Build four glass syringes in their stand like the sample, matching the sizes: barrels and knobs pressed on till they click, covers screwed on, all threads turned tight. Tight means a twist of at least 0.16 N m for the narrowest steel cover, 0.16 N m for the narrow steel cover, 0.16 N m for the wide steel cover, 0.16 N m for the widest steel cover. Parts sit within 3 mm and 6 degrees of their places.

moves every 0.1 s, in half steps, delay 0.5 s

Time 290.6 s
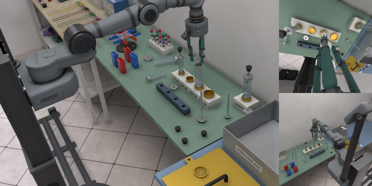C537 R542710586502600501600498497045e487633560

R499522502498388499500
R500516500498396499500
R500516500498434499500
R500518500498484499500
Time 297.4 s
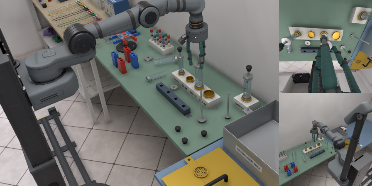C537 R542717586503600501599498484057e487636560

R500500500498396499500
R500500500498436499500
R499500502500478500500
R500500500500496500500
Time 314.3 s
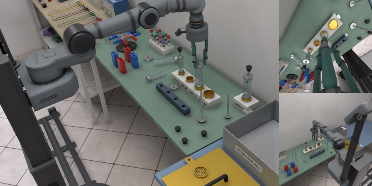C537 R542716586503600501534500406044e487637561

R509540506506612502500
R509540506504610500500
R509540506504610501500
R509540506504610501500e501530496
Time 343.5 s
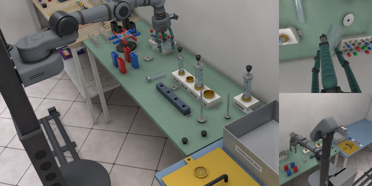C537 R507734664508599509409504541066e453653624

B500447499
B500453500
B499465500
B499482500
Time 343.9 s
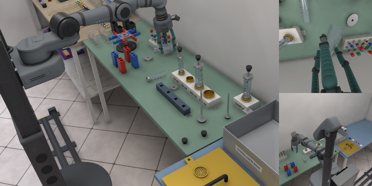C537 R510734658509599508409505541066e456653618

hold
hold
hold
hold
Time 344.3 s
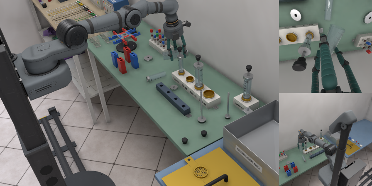C537 R522734635508599509409503541066e468653595

hold
hold
hold
hold
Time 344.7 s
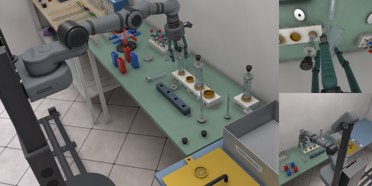C537 R522734636508599508409504541066e469653594

hold
R498498499500496500500
R486494503500472500500
R474488505500446500500
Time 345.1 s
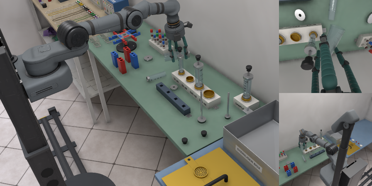C537 R522734635508599509409504541066e469653594

R468484505502434501500
R467482502502432501500
R465482497499432502500
R464482492499430502500e494478483
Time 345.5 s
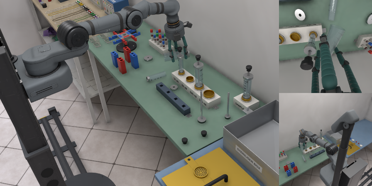C537 R522734635508599509407504537066e469653594

R468482483501430503500e496478477
R470482473501428503500e498474473
R477482465502430501500e499474470
R484482459500430500500
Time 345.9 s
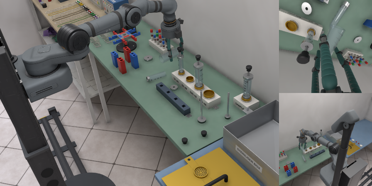C537 R514731636503599511402505483066e468646590

R489482451499430502500
R493482446503430503500
R498482439515432506500
R500482434525438512500
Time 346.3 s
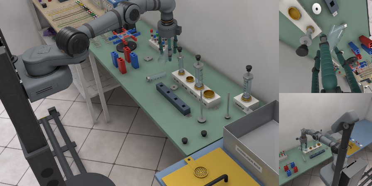C537 R508727632497599512420505440066e467642586

R504482429536450518500
R508482430544462526500
R514482432548478525500
R514482437549494523500
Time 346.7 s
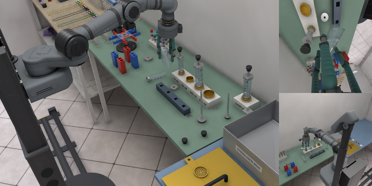C537 R506724621491599511461506408066e468636579

R517480436550512522500
R520480439548526519500
R524484439546536514500
R530488441548544510500
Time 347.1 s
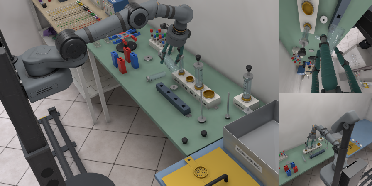C537 R508720606470590531491530405066e476637563

R533488444548550504500e476504381
R534492447546554499500e471496392
R536498447543556495500
R540502451540558492500
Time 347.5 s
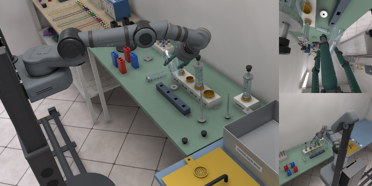C537 R513716591465564568471562427066e483650537

R543508457539556487500
R546514458538558485500
R549522461535558482500
R554528465530560479500
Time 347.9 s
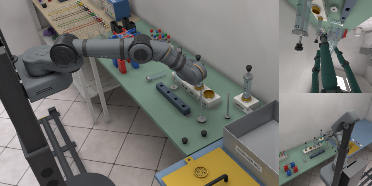C537 R520714580491538592451579463066e480651518

R561534470520562486500
R567538477510564495500
R570532491506560500500
R562524505503554503500
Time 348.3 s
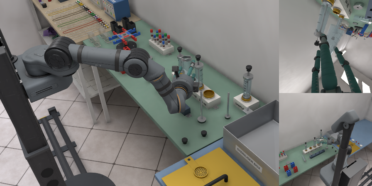C537 R531715571534507594453588510066e475658506

R544520513502540505500
R526518517502524505500
R510512513501512503500
R503504508
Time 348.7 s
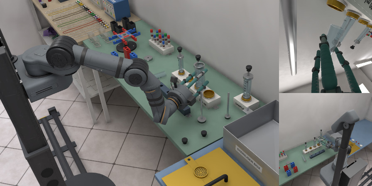C537 R545722564573491568474588540066e473673512

hold
hold
hold
hold
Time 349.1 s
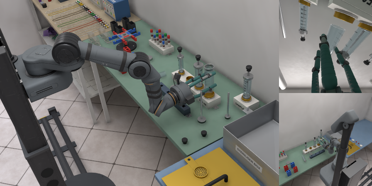C537 R553726565588491547483586547066e475676528

R499498504
hold
hold
hold
R498514493513500505500
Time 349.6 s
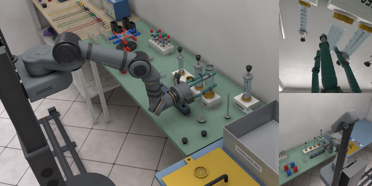C537 R554727566588492546484587547066e475676530

R499526487524500509500
R500526489522500509500
R500516494513500505500
R502508494
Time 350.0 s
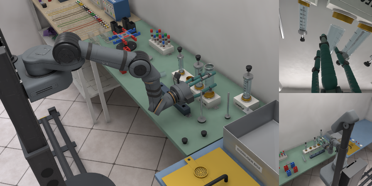C537 R554727566588492546483586547066e475676531

R503504493
R503504493
R502504494496500499500
R499502504491500496500
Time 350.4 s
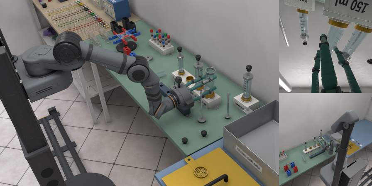C537 R554731565588490546479579558066e473681530

R494500509485502494500
R493498512484500492500
R493498512486498492500
R496498509491500494500
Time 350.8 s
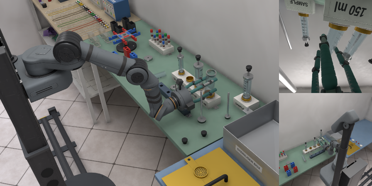C537 R554732563589490545478578559066e472683529

hold
R499500502
hold
hold
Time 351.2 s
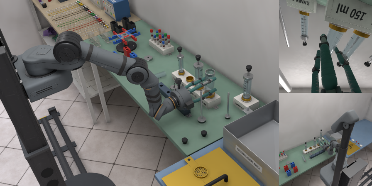C537 R553733565588491546482584552066e472683530

hold
hold
hold
hold
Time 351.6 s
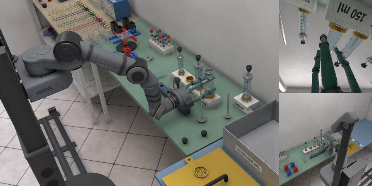C537 R553732566588490546484586549066e472683530

R500506500
R500512500
R500514500499500502500
R502518501498500506500
R502524501
R501530503496500505500
R501530503
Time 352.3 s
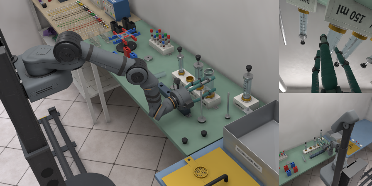C537 R553733566588490546484586549066e471684530

hold
hold
R502530501498500506518
hold
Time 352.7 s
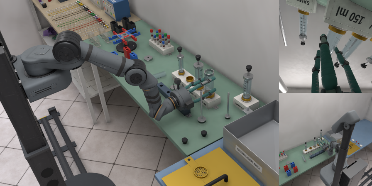C537 R553734566588491546483586548066e471685531

R501526503498500506500
R502500501
hold
hold
hold
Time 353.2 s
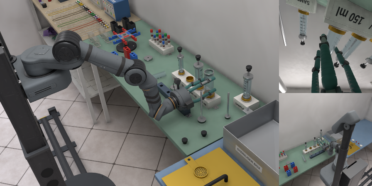C537 R553734566588491546483586548068e471685531

hold
hold
hold
hold
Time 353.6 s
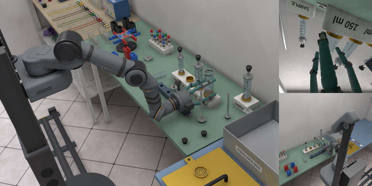C537 R553737566588494546482586547084e470686531

R468502483
R436498473496498499500
R420470484487486490500e496464451
R424446507474472485500
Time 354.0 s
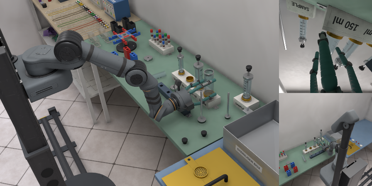C537 R553737566588494546481586547084e470686531

R444450517461462489500
R464466520454458497500
R473480520450454502500
R475484514447450503500
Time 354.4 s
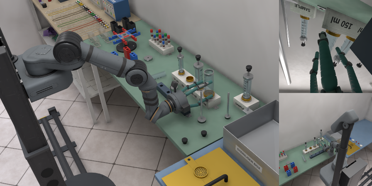C537 R547738563588495547481587546084e471684528

R476484512449446504500
R474482511453444505500
R473482513454444508500
R472480511451446509500
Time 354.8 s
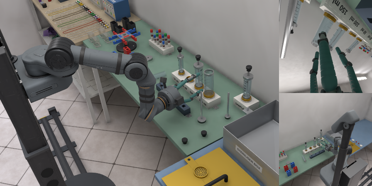C537 R534729565575505566480596516084e473667516

R472478511445454509500
R472478511440460506500
R475480509436468505500
R478480506432474504500
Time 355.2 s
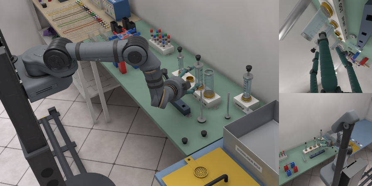C537 R529725568546533582480594473084e476645509

R481482503432476504500
R486484503433476502500
R490488503439476502500
R490488503447476505500
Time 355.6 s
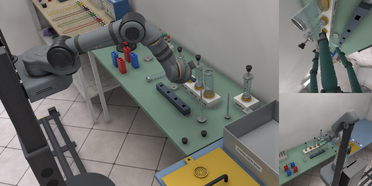C537 R523720570515567573492574434084e476624517

R492490499455480506500
R494492498464484503500
R497496497480492503500
hold
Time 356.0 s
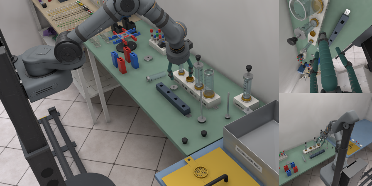C537 R519717571505593535507535406084e472608538

hold
hold
hold
B500492500
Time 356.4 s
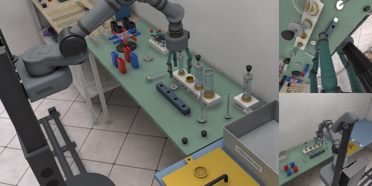C537 R517714571501600504521503402084e470607554

R499500502 B500478500
B500463500
B500451500
B500444501
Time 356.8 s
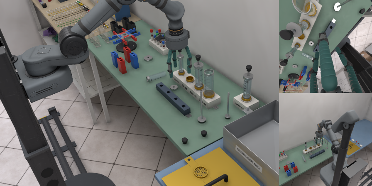C537 R517714571500600500522500402084e471607556

B499442501
B499446501
B500455500
B500468500
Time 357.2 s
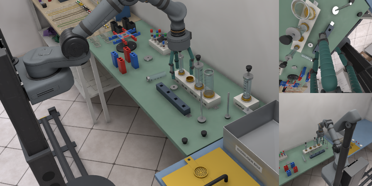C537 R520714565500600500522500403084e474607549

R498500506498498499500 B500483500
hold
hold
hold
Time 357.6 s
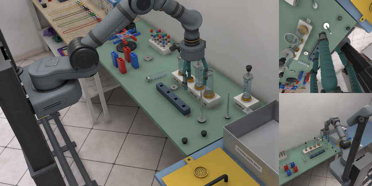C537 R533714540500600501522501403084e488607523

hold
hold
hold
hold
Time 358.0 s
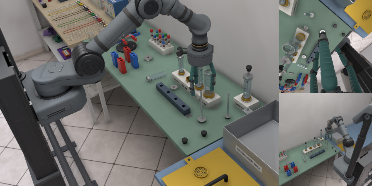C537 R536714534500600500523500403084e490607520

hold
hold
hold
R500500500500500500460
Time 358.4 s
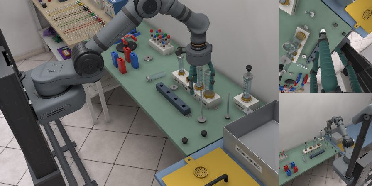C537 R536714535500600500523500403084e490607520

R500500500500500500460
R500500500500500500460
R500500500500500500460
R500500500500500500460
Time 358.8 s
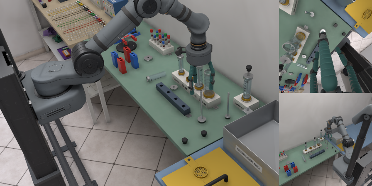C537 R536714535500600500523500403084e490607520

R500500500500500500467
hold
hold
hold
